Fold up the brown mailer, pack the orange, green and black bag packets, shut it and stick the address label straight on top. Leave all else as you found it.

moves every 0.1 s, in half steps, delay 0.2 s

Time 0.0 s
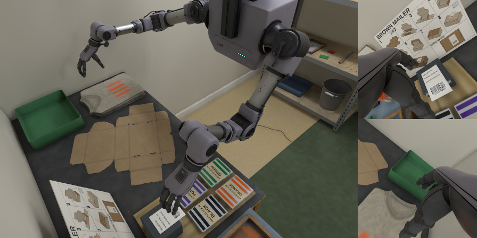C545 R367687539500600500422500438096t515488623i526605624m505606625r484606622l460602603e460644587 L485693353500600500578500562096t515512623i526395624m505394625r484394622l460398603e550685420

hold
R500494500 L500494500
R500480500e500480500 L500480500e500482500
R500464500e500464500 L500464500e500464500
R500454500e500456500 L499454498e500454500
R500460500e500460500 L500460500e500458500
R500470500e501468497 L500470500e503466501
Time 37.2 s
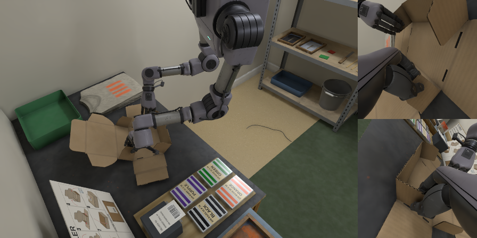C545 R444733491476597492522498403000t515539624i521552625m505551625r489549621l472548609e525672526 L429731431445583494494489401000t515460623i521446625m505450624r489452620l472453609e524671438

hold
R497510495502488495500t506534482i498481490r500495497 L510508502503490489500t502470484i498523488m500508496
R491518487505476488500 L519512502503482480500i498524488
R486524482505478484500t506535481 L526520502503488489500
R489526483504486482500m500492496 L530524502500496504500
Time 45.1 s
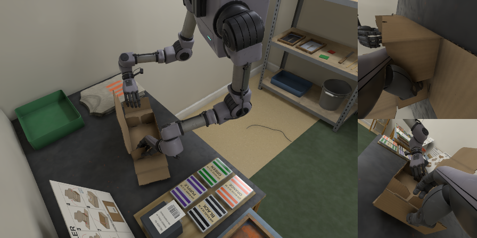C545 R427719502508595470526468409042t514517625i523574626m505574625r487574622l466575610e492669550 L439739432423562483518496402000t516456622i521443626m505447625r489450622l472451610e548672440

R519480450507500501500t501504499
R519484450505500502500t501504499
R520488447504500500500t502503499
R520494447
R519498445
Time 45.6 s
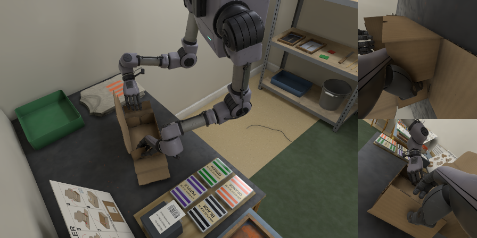C545 R431713490507597476526475407039t515520624i523574626m505574625r487574622l466575610e497672537 L439739432424562483518496402000t516456622i521443626m505447625r489450622l472451610e548672440

R518498455500500500500t501501500
R505494493496500500500
R491490540492500502500t500499501i500497500m500498500r500498500
R478492576488504511500t500502500m500499499r500495500l501496500
R472494591483508520500t500506499i500496499m500498499r501494500l501494500
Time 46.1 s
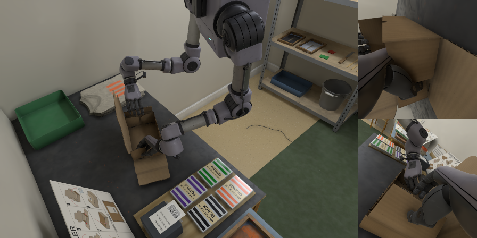C545 R435711480507597475526475407038t515521624i523575626m505574625r487574622l466575610e501672526 L440739431424562483519496402000t516456622i521443626m505447626r489450622l472451610e548672440

R469500597480510526500t500507499i500497499m500499500
R467504598480512526500t500507499i500496499m500498500r500502500l500501500
R465512599479512524500t499497501i500502501m500499501
R466518600477512525500
R465520599477512525500
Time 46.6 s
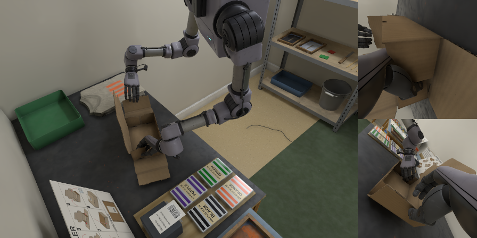C545 R426710502489592462525466410029t516527623i522569625m505572625r487569622l467570610e501669558 L440739431424562483518496402000t516456622i521443626m505447625r489450622l472451610e548672440

R468518591480512522500i500501500
R478512558489508514500
R493506522496504506500
R502502499
hold
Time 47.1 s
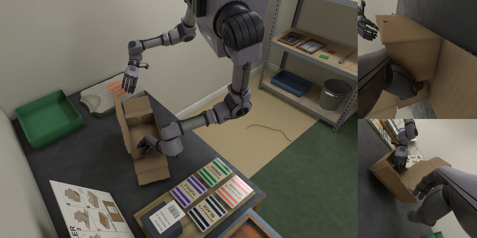C545 R416713525467580449524455414034t515522624i523572626m505571625r487572622l467572610e498658581 L439739432424562483519496402000t516456622i521443626m505447625r489450622l472451610e548672440

hold
R503512496496504506500
R502532495489510517500
R503548487487512518500
R506552477490508512500i500499500
